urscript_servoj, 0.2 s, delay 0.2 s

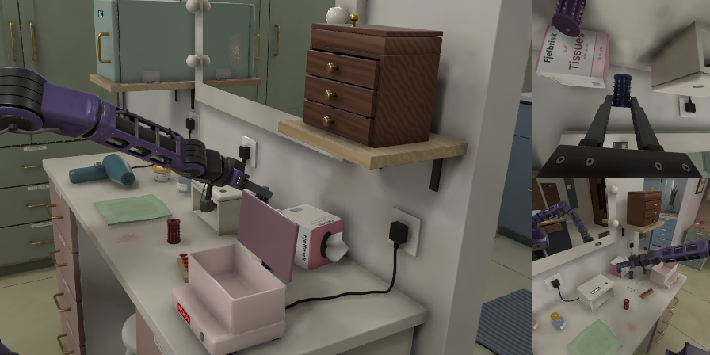R joints -18 67 54 79 -4 4 -54, 432 657 151, 8 87 -49, -99 10 1, 32. Torso joints 92. Camera 1233 -294 594, -61 73 -31, 76 65 4
servoj([-0.3220, 1.1654, 0.9341, 1.3754, -0.0660, 0.0647, -0.9351])
rq_move(151)
set_torso([0.092])

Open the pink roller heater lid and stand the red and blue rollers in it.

servoj([-0.0629, 1.0598, 1.0114, 1.6697, -0.0759, -0.0268, -0.9283])
rq_move(255)
